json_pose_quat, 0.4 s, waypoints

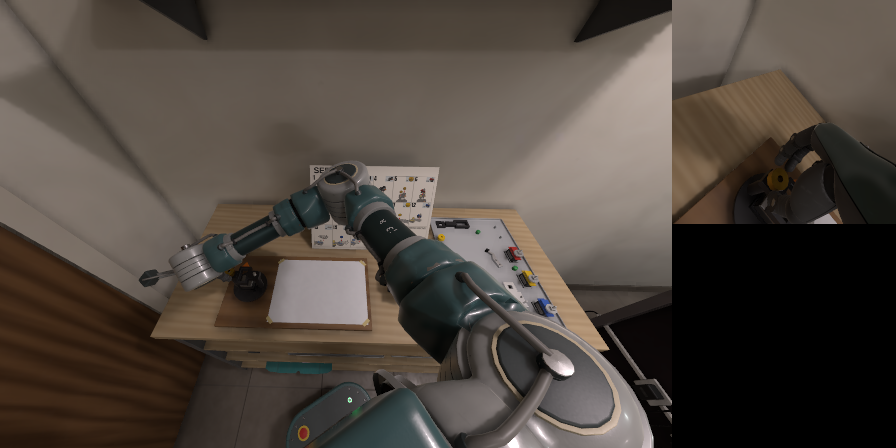R 540 81 127, 0 -1 -100, 98 -22 0, 30, tips 14 24 124, 24 69 125, 6 70 125, -10 42 59, -22 41 53. Base. Head -29 50. Camera 122 -39 702, 56 -31 -77, -49 -87 0
{"arm": {"position": [0.540, 0.081, 0.127], "rotation": [0.001, 0.781, 0.625, -0.003], "gripper": 0.030, "thumb": [0.014, 0.024, 0.124], "index": [0.024, 0.069, 0.125], "middle": [0.006, 0.070, 0.125], "ring": [-0.010, 0.042, 0.059], "little": [-0.022, 0.041, 0.053]}, "base": [0.000, 0.000, 0.000], "head": [-0.507, 0.871]}

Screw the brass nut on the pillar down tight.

{"arm": {"position": [0.540, 0.079, 0.126], "rotation": [0.000, 0.477, 0.879, -0.003], "index": [0.024, 0.068, 0.126], "middle": [0.007, 0.069, 0.125], "ring": [-0.010, 0.041, 0.065], "little": [-0.022, 0.040, 0.058]}, "head": [-0.506, 0.872]}
